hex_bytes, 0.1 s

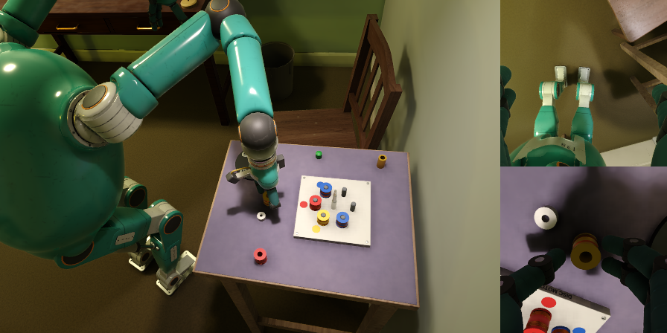R -50 738 446, 0 100 0, -33 0 94, 33, tips 0 -26 146, 12 25 147, -12 25 147. L -289 561 902, 0 100 0, 80 0 -60, 126, tips 0 75 145, 12 -74 147, -12 -74 147. Base. Camera 768, -10 80 58, 99 13 0

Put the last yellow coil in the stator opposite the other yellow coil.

8098008087F680A800CE58008218008007DF8008007DF800800800800800800800000800800800800800800800800800800800800
